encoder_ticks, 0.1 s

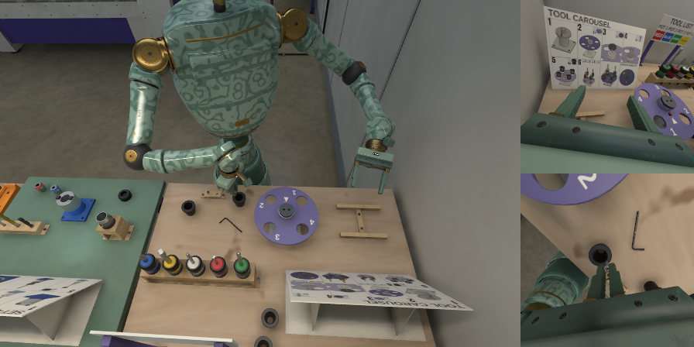R joints 47 32 -70 111 92 -118 -109, 361 -122 112, 0 0 -100, 63 -77 0, 8. L joints 34 50 -37 87 -92 36 -54, 595 267 228, 69 -61 -40, -66 -75 1, 75. Torso joints 423. Base. Camera 921 -215 971, -56 20 -81, 38 93 -3
2586,2416,1248,3316,3091,702,806,8,2440,2613,1632,3035,996,2458,1434,75,423,0,0,2048

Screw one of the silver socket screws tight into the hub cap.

2656,2343,1245,3233,3142,673,894,0,2440,2613,1632,3034,997,2458,1432,75,423,0,0,2048
